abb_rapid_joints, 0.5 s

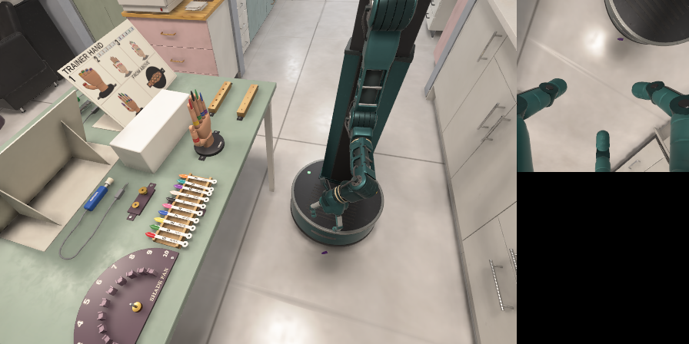R joints -14 4 85 -40 -91 -87, 406 5 647, 1 -1 -100, -18 98 -1, 85, tips 0 -57 153, 41 24 153, -42 24 152. Torso joints 621. Base. Camera 922 9 1556, -54 -30 -79, -41 91 -7
MoveAbsJ [-13.7,4.1,84.8,-40.5,-90.9,-86.7], vmax, fine, tool0;
g_MoveTo 85.2;
Set_thumb [0.0,-56.6,152.5];
Set_index [41.5,24.0,152.5];
Set_middle [-41.7,24.1,152.5];
Set_torso [620.6];
Set_base [0.0,0.0,0.0];

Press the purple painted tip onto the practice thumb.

MoveAbsJ [-19.3,7.0,80.0,-39.0,-94.8,-79.4], vmax, fine, tool0;
g_MoveTo 43.7;
Set_thumb [0.0,-36.8,142.8];
Set_index [21.5,12.4,136.5];
Set_middle [-21.3,12.1,136.4];
